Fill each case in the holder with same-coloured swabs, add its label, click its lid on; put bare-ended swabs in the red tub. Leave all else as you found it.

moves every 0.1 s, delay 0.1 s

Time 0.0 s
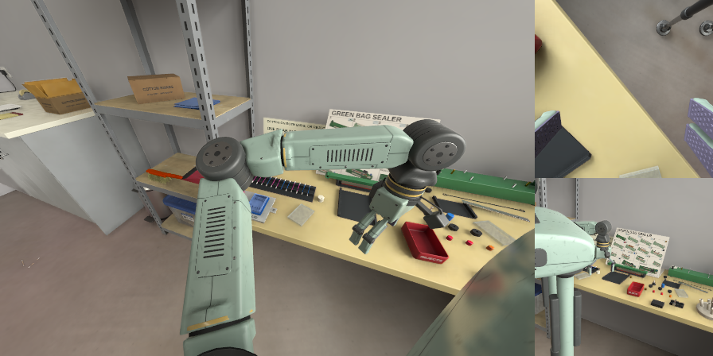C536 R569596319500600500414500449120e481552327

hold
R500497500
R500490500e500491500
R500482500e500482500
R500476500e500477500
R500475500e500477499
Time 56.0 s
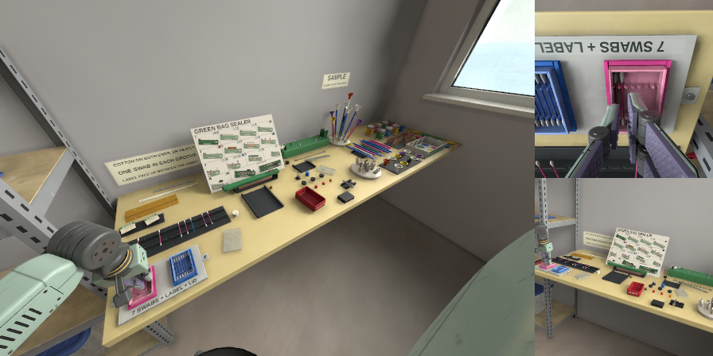C536 R416630308488597521413500450008e411574206

R498493507
R496494515
R493497529
R490499540
R489499548
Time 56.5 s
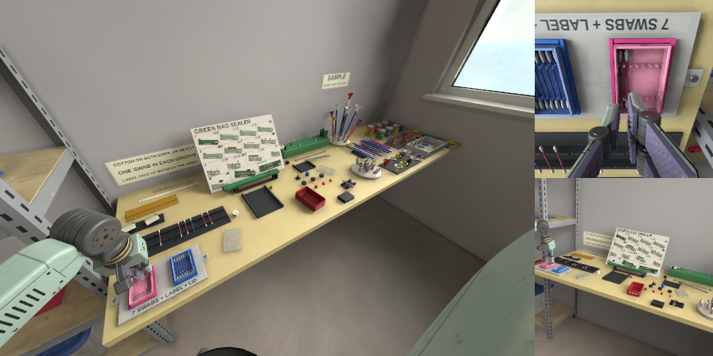C536 R414627315488597521413500450008e408572213

R488499550
R488500548
R489501544
R492503532
R496505519
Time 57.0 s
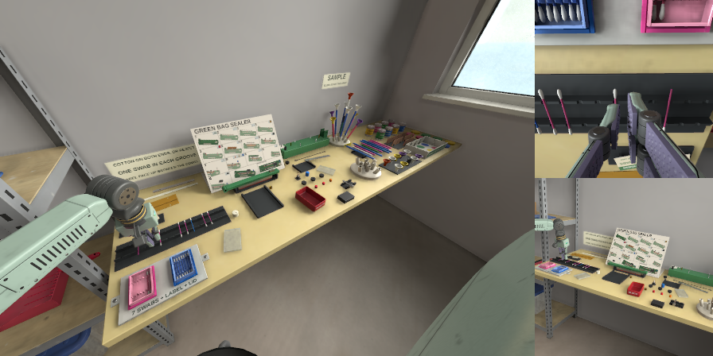C536 R408627341488597520413500450008e403571239

R498504508
hold
hold
hold
R500506500
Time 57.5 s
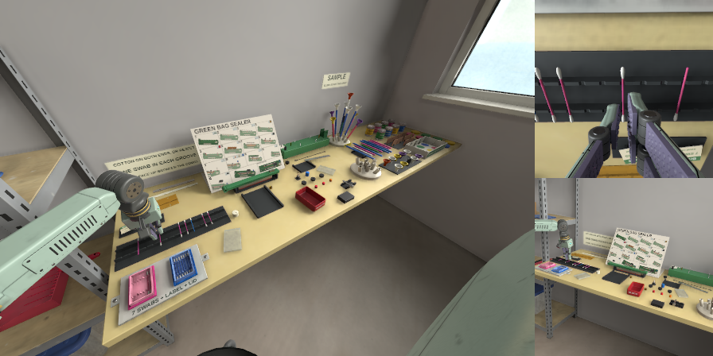C536 R407629346488597521413500450008e403572243

R501511500
R501511500
R500507500500500500492
R500503500
R500502500
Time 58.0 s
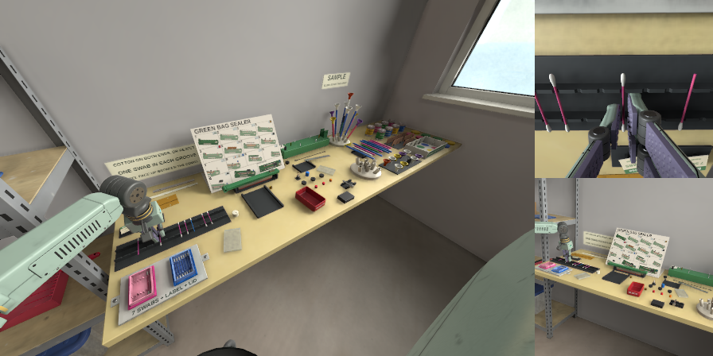C536 R407633346488597521413500450008e403574243

hold
hold
hold
hold
R500500501
R500498500
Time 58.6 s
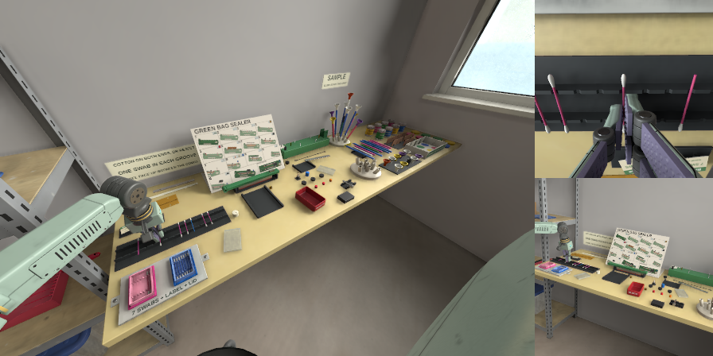C536 R407633346488597521414500450001e403574243

R500492499
R501485495
R504485480
R507490464e502499463
R508495453
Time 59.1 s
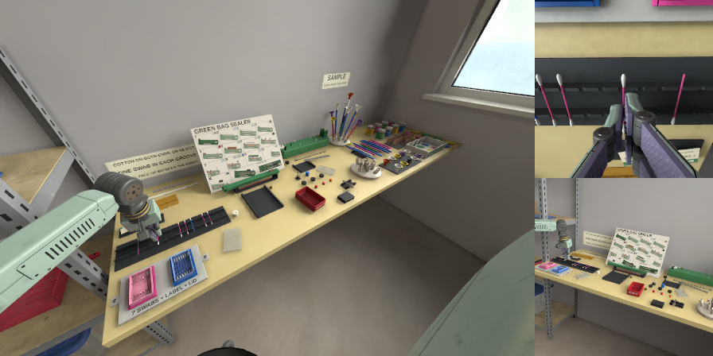C537 R408628342488597521413500450001e403571239

R509499450
R510501449
R510502451
R508503460
R506505471
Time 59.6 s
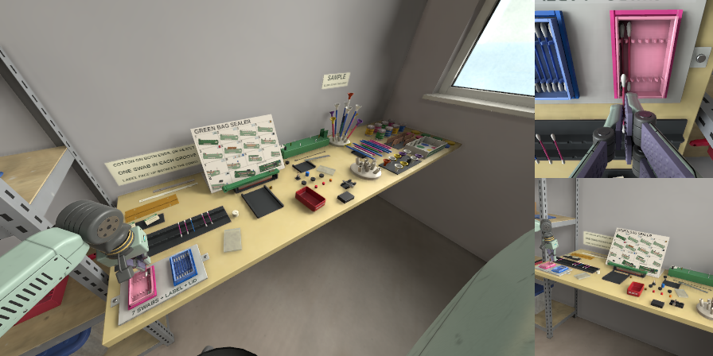C536 R412627316487597521413500450001e408572213

R503506484
R501505495
hold
hold
hold
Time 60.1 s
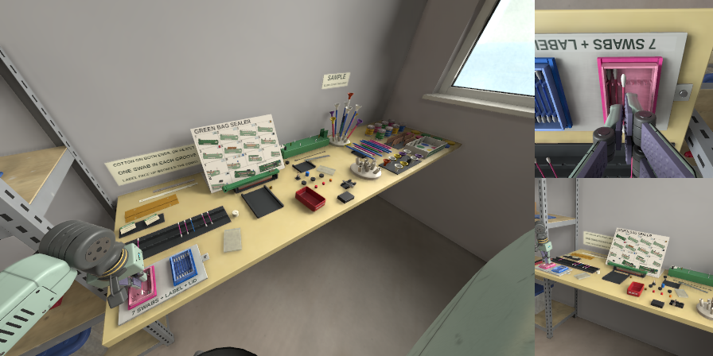C536 R414629308488597521413500450001e411573205

R500505500
R500510501
R500509501
R500505500500500500510
R500502499500500500503
